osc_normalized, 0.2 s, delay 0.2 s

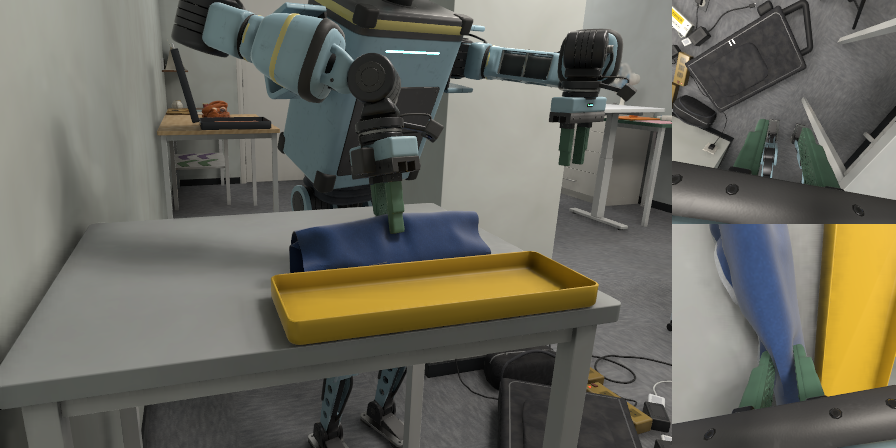R 538 -395 64, 26 -4 -96, 96 -10 27, 21. L 515 105 116, 1 0 -100, -6 -100 0, 34. Base. Camera 1080 -877 275, -78 56 -28, 58 82 1

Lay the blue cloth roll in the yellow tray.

[0.015, 0.006, 0.073, 0.007, 0.013, -0.090, 0.78, 0.000, 0.000, 0.000, 0.000, 0.000, 0.000, 0.38, 0.000, 0.000, 0.000]
